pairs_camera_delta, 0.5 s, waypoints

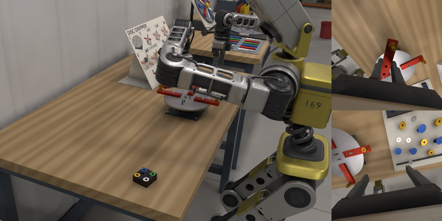R 233 -199 1524, -5 89 45, 39 -40 83, 103. L 48 -108 1314, -5 89 45, -41 -43 80, 24. Base. Camera 662, 5 -89 -45

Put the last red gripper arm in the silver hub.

R: position x=-34 y=+24 z=+86 rotation rx=-0.7 ry=+9.2 rz=+4.5 grip=-69 | L: position x=+10 y=-1 z=+9 rotation rx=+0.9 ry=-16.1 rz=-8.2 grip=-24 | base forward=+0 left=+0 turn_left=+0.0
